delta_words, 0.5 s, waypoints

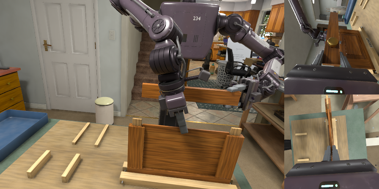R 136 271 438, 35 94 -4, -10 0 -99, 5. L 313 211 550, -87 0 -49, 0 100 0, 49. Base. Camera 495, 2 36 93, 100 -5 0

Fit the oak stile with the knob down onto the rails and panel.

R right 0 tipaway 0 open 25 L up 1 tipleft 1 close 10 B500500500
